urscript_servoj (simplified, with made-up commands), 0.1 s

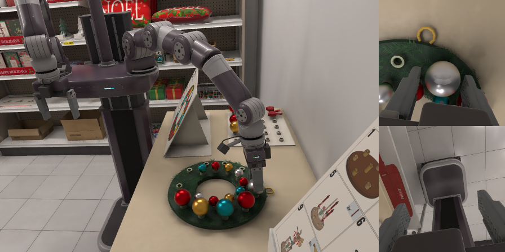R joints -29 5 34 104 0 37 29, 350 -28 261, 0 0 -100, 0 -100 0, 94. L joints 45 75 10 44 0 42 48, 468 600 72, 10 9 -99, 99 6 10, 57. Torso joints 819. Base. Camera 1136 501 616, -88 -12 -46, -9 99 -8
right: servoj([-0.5047, 0.0799, 0.6008, 1.8216, -0.0002, 0.6400, 0.5048])
right: rq_move(0)
left: servoj([0.7910, 1.3144, 0.1723, 0.7759, 0.0058, 0.7388, 0.8384])
left: rq_move(102)
set_torso([0.819])
set_base([0.000, 0.000, 0.0000])

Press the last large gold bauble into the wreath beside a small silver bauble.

right: servoj([-0.5052, 0.0781, 0.6011, 1.8234, -0.0003, 0.6392, 0.5054])
left: servoj([0.8306, 1.1077, 0.2661, 0.9685, 0.0023, 0.6720, 0.9045])
